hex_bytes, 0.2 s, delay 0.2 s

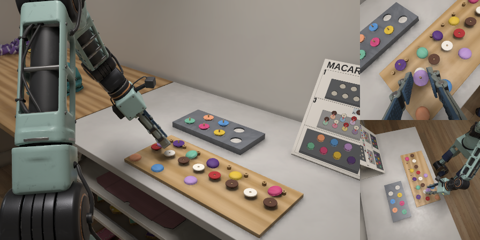R -70 538 984, 53 84 14, 24 1 -97, 35. Camera 1421, -1 44 90, 100 3 0

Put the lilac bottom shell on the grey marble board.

A4474A97284C7FC78DCD7
